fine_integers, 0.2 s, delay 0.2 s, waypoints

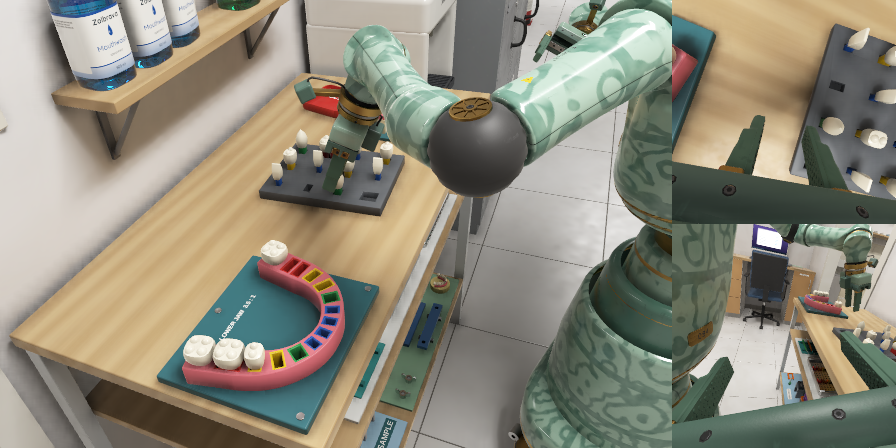R 305 -84 136, -18 98 -10, 89 20 41, 110. L 479 407 99, 32 16 -93, 43 -91 0, 39. Camera -36 970 589, 54 -58 -61, -77 -64 -7
30453,-8421,13568,-8681,-16478,-13263,11000,47945,40704,9879,-29375,-6542,-5410,3939

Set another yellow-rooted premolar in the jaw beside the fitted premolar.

30459,-8425,13587,-8655,-16470,-13286,11000,52681,30322,8879,-29538,-6044,-5455,3939
